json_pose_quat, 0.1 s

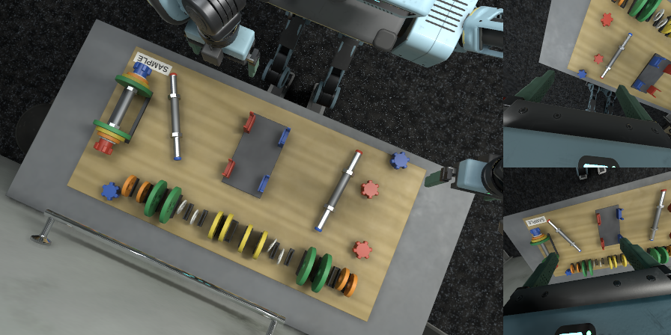R 409 -140 427, 0 0 -100, 0 100 0, 110. L 456 390 395, 8 1 -100, 18 -98 1, 110. Base. Camera 664 36 1160, -10 -5 -99, -40 92 -1
{"right": {"position": [0.409, -0.140, 0.427], "rotation": [0.001, 0.000, -1.000, 0.000], "gripper": 0.110}, "left": {"position": [0.456, 0.390, 0.395], "rotation": [0.001, 0.995, 0.092, 0.038], "gripper": 0.110}, "base": [0.000, 0.000, 0.000]}

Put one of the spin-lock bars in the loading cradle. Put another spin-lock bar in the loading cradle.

{"left": {"position": [0.435, 0.427, 0.383], "rotation": [0.013, 0.989, 0.136, 0.051]}}
